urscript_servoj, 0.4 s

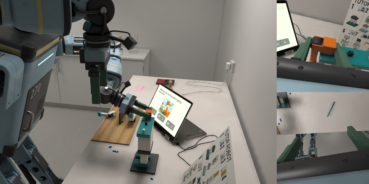R joints 3 134 30 103 132 -88 30, 409 -346 491, 0 0 -100, 0 -100 0, 110. L joints 109 21 -123 115 1 -78 -63, 550 53 223, 93 -16 -34, -17 -99 -1, 53. Torso joints 467. Base. Camera 519 -991 757, -1 92 -39, 100 2 1
servoj([0.0509, 2.3339, 0.5271, 1.8017, 2.3109, -1.5311, 0.5280]) # right
rq_move(0) # right
servoj([1.9028, 0.3746, -2.1457, 2.0016, 0.0254, -1.3633, -1.0991]) # left
rq_move(133) # left
set_torso([0.467])
set_base([0.000, 0.000, 0.0000])

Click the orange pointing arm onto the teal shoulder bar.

servoj([0.0492, 2.3345, 0.5273, 1.7998, 2.3110, -1.5312, 0.5269]) # right
servoj([1.8787, 0.3673, -2.1540, 1.9837, 0.0011, -1.3653, -1.0882]) # left
rq_move(155) # left
